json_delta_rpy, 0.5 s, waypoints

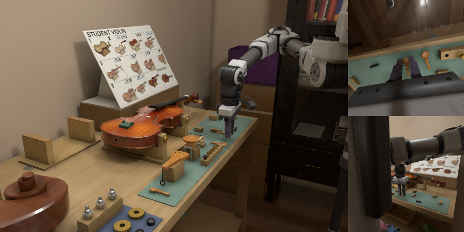R 547 -8 21, -1 -12 -99, 12 99 -12, 20. Base. Camera 342 1081 464, 34 -88 -33, -93 -36 0

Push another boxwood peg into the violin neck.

{"arm": {"position": {"x": 110.9, "y": -144.0, "z": 61.0}, "rotation": {"roll": 2.9, "pitch": 0.2, "yaw": 3.5}, "grip": 0.00}, "base": {"forward": 0.0, "left": 0.1, "turn_left": 0.0}}
